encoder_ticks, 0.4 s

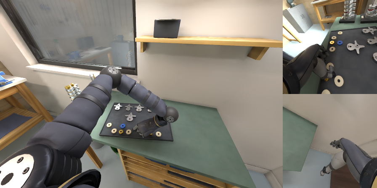R joints -13 121 20 110 99 -52 36, 515 -360 278, 0 0 -100, 100 0 0, 96, tips 15 -12 123, 21 106 124, 4 106 125, -13 107 122, -28 104 102. L joints 100 24 -121 106 -79 103 47, 419 211 48, 24 30 -92, 79 -62 0, 24, tips 16 -20 106, 16 -74 108, 6 -44 75, -10 -40 66, -21 -39 59. Torso joints 648. Base. Head 30 36. Camera 126 43 554, 69 41 -59, 51 -86 0
1898,3429,2278,3302,3179,1454,2457,96,15,-12,123,21,106,124,4,106,125,-13,107,122,-28,104,102,3184,2318,667,3256,1154,3215,2588,24,16,-20,106,16,-74,108,6,-44,75,-10,-40,66,-21,-39,59,648,0,0,2048,2394,2461

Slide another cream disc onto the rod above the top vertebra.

1898,3428,2278,3302,3179,1454,2457,96,15,-12,123,21,106,124,4,106,125,-13,107,122,-28,104,102,3175,2298,664,3241,1168,3205,2597,24,16,-19,106,16,-74,108,6,-44,75,-11,-40,65,-21,-39,59,648,0,0,2048,2393,2461
